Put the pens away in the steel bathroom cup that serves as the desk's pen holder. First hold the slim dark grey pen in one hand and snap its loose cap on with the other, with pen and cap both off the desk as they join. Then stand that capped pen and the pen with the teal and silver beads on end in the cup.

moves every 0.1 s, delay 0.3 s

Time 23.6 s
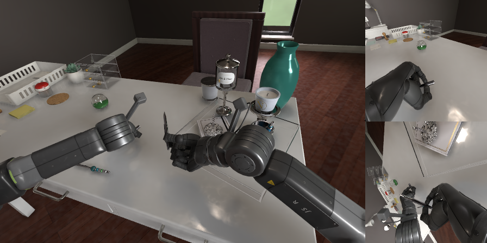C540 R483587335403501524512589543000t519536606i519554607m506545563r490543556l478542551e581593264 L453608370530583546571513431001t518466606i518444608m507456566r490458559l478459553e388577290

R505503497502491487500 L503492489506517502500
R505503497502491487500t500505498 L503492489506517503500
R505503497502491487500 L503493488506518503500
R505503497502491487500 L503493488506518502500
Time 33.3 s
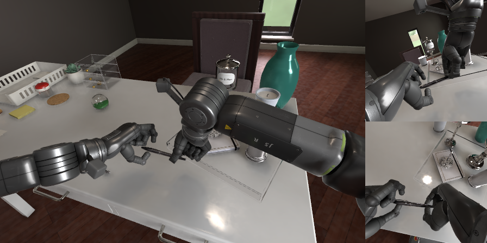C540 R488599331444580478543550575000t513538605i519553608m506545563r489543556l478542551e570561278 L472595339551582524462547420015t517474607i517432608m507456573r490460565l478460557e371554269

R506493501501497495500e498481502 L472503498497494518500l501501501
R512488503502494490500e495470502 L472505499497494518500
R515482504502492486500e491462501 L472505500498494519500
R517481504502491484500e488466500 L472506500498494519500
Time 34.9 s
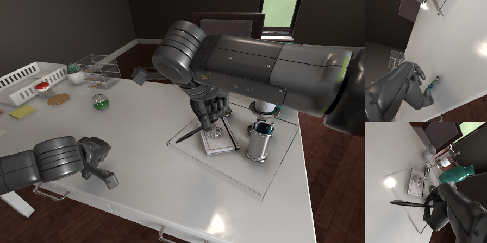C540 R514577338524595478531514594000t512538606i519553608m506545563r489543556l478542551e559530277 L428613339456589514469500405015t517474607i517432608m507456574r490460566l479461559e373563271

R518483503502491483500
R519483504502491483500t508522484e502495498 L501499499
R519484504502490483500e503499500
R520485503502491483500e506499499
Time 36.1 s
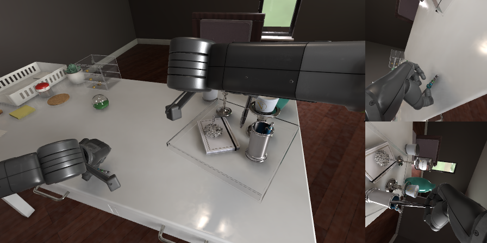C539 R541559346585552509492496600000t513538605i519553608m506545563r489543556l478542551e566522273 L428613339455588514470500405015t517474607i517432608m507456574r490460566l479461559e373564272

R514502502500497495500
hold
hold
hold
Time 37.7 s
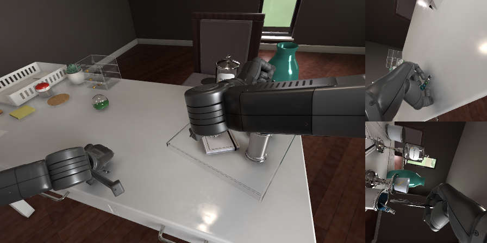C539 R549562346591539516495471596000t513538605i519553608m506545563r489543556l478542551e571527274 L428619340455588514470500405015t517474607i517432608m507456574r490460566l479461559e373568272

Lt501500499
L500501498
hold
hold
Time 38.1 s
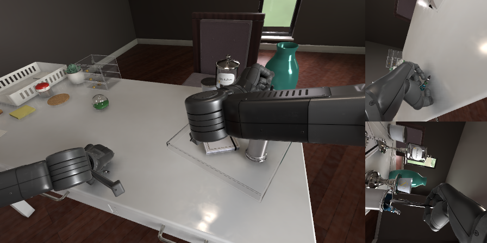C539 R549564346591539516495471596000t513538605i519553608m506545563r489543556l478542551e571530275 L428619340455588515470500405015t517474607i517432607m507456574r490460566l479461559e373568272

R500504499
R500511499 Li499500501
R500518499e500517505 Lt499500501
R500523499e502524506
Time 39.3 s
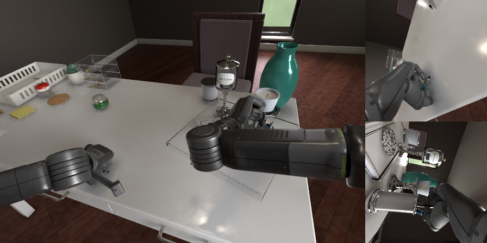C540 R548585346591539516495472596000t513538605i519553608m506545563r489543556l478542551e572550278 L428619340455588515470501405015t517474606i517432607m507456574r490460566l479461559e373567272

R501499499 Li499499501
Lt500501500
hold
hold
Rt505512493i502489494 Lt500495500i500505501
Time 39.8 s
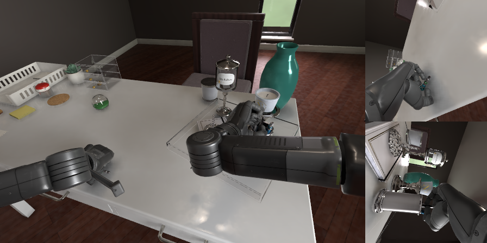C539 R549587346591539516495471596000t513538605i519553608m506545563r489543556l478542551e572552278 L428619340455588515470500405015t517474606i517432608m507456574r490460566l479461559e373567272

Rt500500501i500499500
Rt500499500i500501500
Rt500499499 Li501505500
Rt501499499i500502499 Lt500499500i500505500
Rt501498499i500502499 Lt500499500i500505500
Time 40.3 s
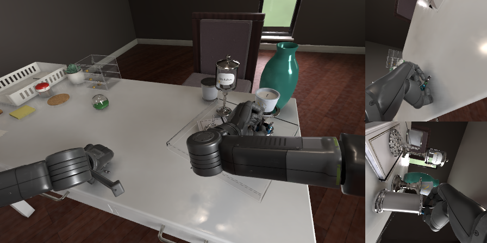C539 R549587346591539516495472596000t513536606i519555608m506545563r489543556l478542551e572552278 L428619340455588515470501405009t517470606i518436608m507456574r490460566l479461559e373567272

Rt502491500i498510499m500499504r500500503l501499503 Lt500497500i500505500
Rt503493501m500498507r500499504 Lt500497500i500504501
Rt503496501m500499509r500498507l501498506 Lt500496500i500504501
Ri500502501 Li500504501
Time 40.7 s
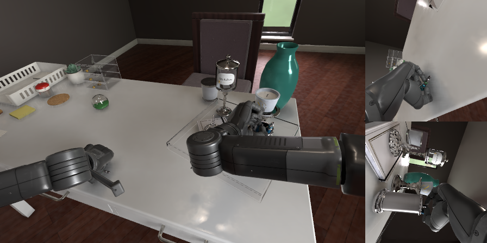C539 R549587346591539516495471596004t514533605i519558607m506544564r489543556l478541551e572552278 L428619340455588515470500405005t517468606i518441607m507456574r490460566l479461559e373567272

Rm500501504r500501503l500500503 Lt501500499i500501499
Rt501500500r500500502l500500502 Lt501498498i501503498m500500498r500500498l500500499
Rm500500502r500500502 Lt501495497i501505497m500500497r500500497l500500497
Rr500499503 Li501504498m500500497l501500497
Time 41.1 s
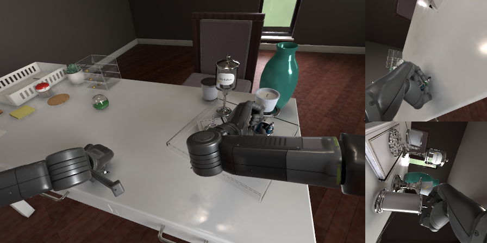C539 R549587346591539516495471596011t516529606i518565608m506543572r490541563l478539557e572552278 L428619340455588515470501405001t517466607i518443608m507456574r490460566l479461559e373567272

Rr500500501l501500501 Lt501495498i501505498m500500497r500500497
Rr500499501l501500501 Lt501495498m500500497r500500497l501499498
Lm500500497l500500498
Li501505498m500500497r500500497l500500498
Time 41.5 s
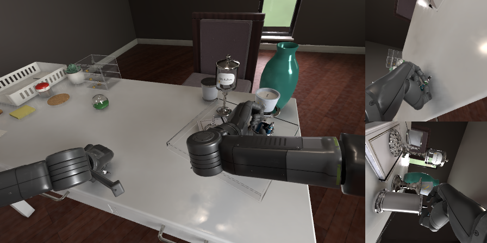C539 R549587346591539516495471596011t517529606i518565608m506543574r490541566l479539559e572552278 L428620340455588514470500405000t518465606i519444606m507456570r490460562l479460556e373567272

Lm500500497l500500498
R501493498 L501499498t501489495i502511495m500500497r500499498
R501484495e500482499 L500496498t502481489i503517489m500499498l500499499
R500475485e501467497 L499488499t503478486i504520486m500499498r500499498l500499499
R500471471e503456493 L498477500t503479487i503519487m500499498l500499498
R501474458t500495500i499506499e503454490 L498466500t503484491i503516490m500500497r499499498
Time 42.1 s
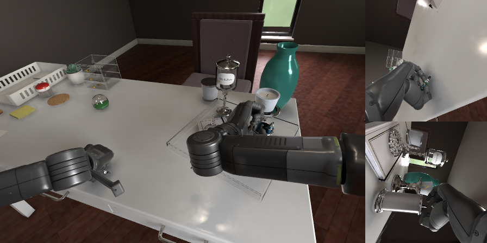C539 R549585346591539516495472596011t517529606i518565608m506543574r490540566l479539559e573549278 L428619340455588514470500405000t518465605i520445607m507456566r490460559l479460553e373567272

R502482449t499490501i498511500e500455488 L499459501t502489495i502512493m500500497r499499498l500499498
R501489445t498489502i498512500e493452486 L501456502t502491496i502510494m500499498e500495502
R501492445t498492500e484449483 L505457503m500499500r500499499
R500492445e478450481 L508458504r500498499
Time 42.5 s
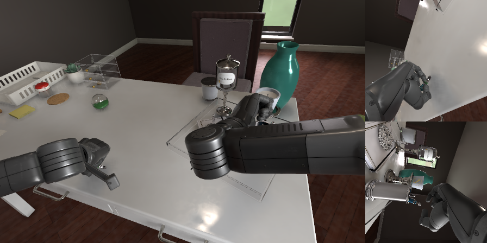C540 R549575333591538517494471596015t517526606i517568608m506543574r490540566l479539559e574530274 L427609340455588514470500405000t517464605i519445607m507455563r490459557l478459551e372561271

R500495445t500498499e477457481 L510459504t502489494i501512493
R502493450e478464481 L511461504t502486493i502514492r500499500
R502496459e482474485 L510471502t502489494i501512493
R501497474e487485491 L506481501t503486493i501514491
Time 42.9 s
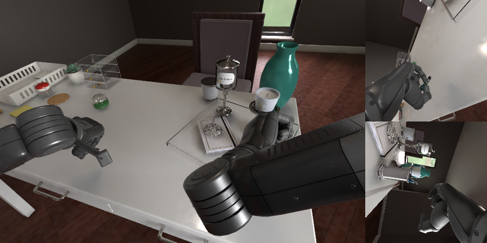C540 R549572311591538517494471595029t515516607i516578608m506543574r490540566l479539559e567510266 L429592342456588514470500405000t517464606i520445607m507454562r490457555l478458550e377568278

R500499488 L503490500t503490495i502510493
hold
R500500499 Li502510494
hold
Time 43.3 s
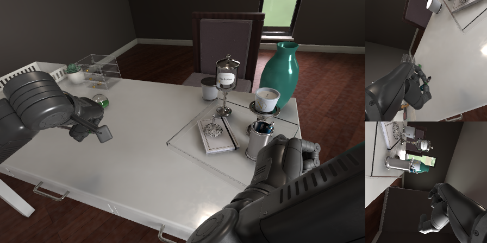C539 R549570297591538517494471596030t516516607i516578608m506543574r490540566l479539559e562503262 L432581343455588514470500405000t517464606i519445608m507454562r490457556l478458550e382572285

hold
L510495499498501497500e504499506
L522491500496502493500e511498515
R501499499 L536487502494503488500e517495523
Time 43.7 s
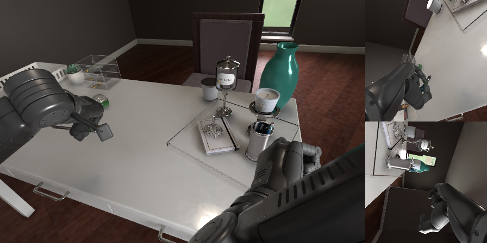C539 R549571296591538516495471596030t516516607i516578608m506543574r490540566l479539559e562503262 L433581343455588514470500405000t518465606i519445607m507454562r490457556l478458550e382572285

L545484503492504484500e520490525
L548482503492504483500e520486524
L549482502492504483500t502487494i503513492e519485521
L549483502491504482500t501485492i503515490e523492521
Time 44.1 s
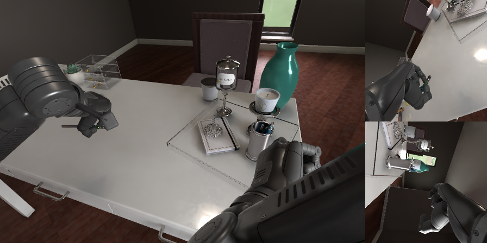C540 R549570296591539516495472596030t516516607i516578608m506543574r490540566l479539559e562503262 L444578344467594509466497406000t518465606i519445608m507454562r490457556l478458550e389569294

L549482502491504482500t502483490i504517488e528499521
L549483502492504483500t502484491i504516489
L549483503492504483500t502488495i503512492r500500499
L549484503492504482500t501490496i502510493
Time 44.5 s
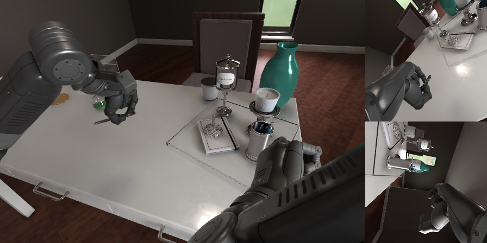C539 R549570296591538516495471596030t516516607i516578608m506543574r490540566l479539559e562503262 L465571345492600497460494409000t517464606i519445607m507454562r490457556l478458550e400566304

L549484502492504482500
L549484502492504482500t502489495i502512493
L550484503492505483500t503490495i499510493
L550485503491505483500t504489495i499511493r500500501
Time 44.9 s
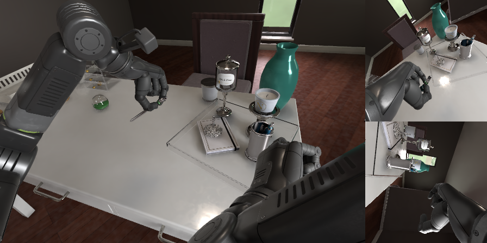C539 R549571296591539516495471596030t516516607i516578608m506543574r490540566l479539559e562503262 L486565346516598485453494412000t517465606i521445607m507454562r490457555l478458550e413568311

L550485502491504483500t503486493i501514491l500500501
L549486502492503483500t503484491i503515489
L549486502492503482500t503481489i504517487
L550488503492504482500t503479488i504519486
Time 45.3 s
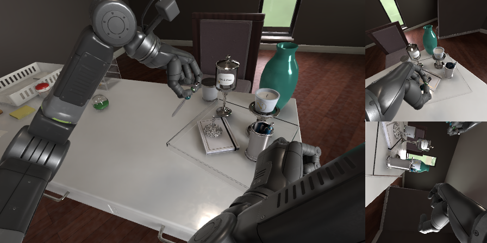C539 R549571296591539516495471596030t516516607i516578608m506543574r490540566l479539559e562503262 L508559347538588470446495416000t517465606i519445607m507454562r490457556l478458550e428570315

L551490503492504483500t504477486i505521484
L551493502492504483500t504478486
L550497502492503484500
L542502501495502488500
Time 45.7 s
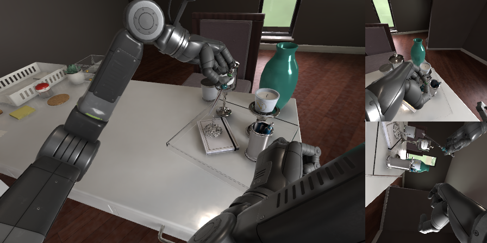C539 R549571296591539516495471596030t516516607i516578608m506543574r490540566l479539559e562503262 L532552348557569456439500420000t517464606i519445607m507454562r490457556l478458551e443573317

L531503500497501493500e519504498
L516502499499500497500
Lt503482490i504518487r499500499l500500499
Lt503487493i503515490m500500499r499499498l500499499
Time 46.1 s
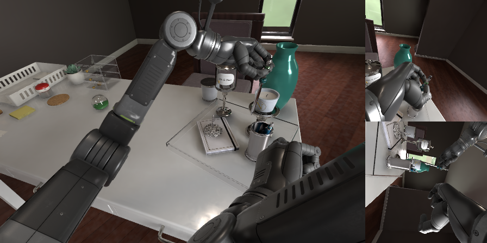C539 R549571296591539516495471596030t516516607i516578608m506543574r490540566l479539559e561503262 L549552349566555448437503423000t517464605i519445607m507454562r490457556l478458551e455576315

Lt502491496i502511493
hold
Lm500500501r500500501l501501500
L498500499499501499500
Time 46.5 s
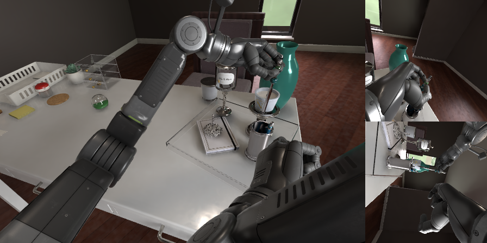C540 R549570296591538516495471596030t516516607i516578608m506543574r490540566l479539559e562503262 L551552348567553448437504423000t518464606i519445607m507454562r489456555l477458550e455576315

L494501500498503496500
L490503501498505493500
L488505501497506492500
L487506501496507491500
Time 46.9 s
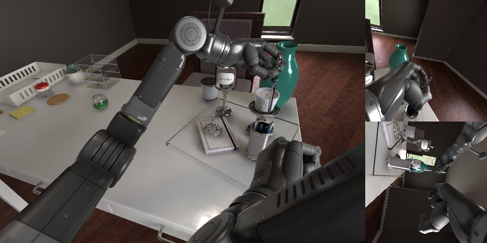C540 R549570296591539516495471596030t516516607i516578608m506543574r490540566l479539559e561503262 L551552349567552447436504423000t517465606i521445607m507454562r490456556l478458550e455577315

L487506501496507491500
L490509501497506493500
L496513499499504496500
L501518498
